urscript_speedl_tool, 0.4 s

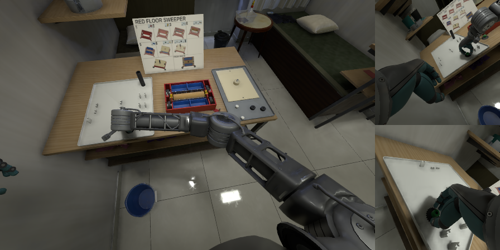R -309 576 297, 0 100 0, -63 0 77, 29, tips 15 25 124, 24 69 125, 6 69 125, -10 40 66. L -491 365 26, -1 100 1, 13 1 -99, 28, tips 15 -25 125, 24 -69 126, 7 -69 126, -10 -40 66. Base. Head -25 61. Camera 1445, 0 88 48, 100 0 0

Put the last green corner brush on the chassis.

speedl(in_tool([0.000, 0.000, 0.000, 0.00, 0.00, 0.00]), a=5) # right
rq_move(208) # right
set_thumb([0.000, 0.007, 0.000]) # right
set_index([0.000, -0.011, 0.000]) # right
set_middle([0.000, -0.011, 0.000]) # right
set_ring([0.000, 0.000, 0.000]) # right
speedl(in_tool([0.000, 0.000, 0.000, 0.00, 0.00, 0.00]), a=5) # left
rq_move(179) # left
set_thumb([0.000, 0.000, 0.000]) # left
set_index([0.000, 0.000, 0.000]) # left
set_middle([0.000, 0.000, 0.000]) # left
set_ring([0.000, 0.000, 0.000]) # left
set_base([0.000, 0.000, 0.000])
set_head([0.00, 0.00])
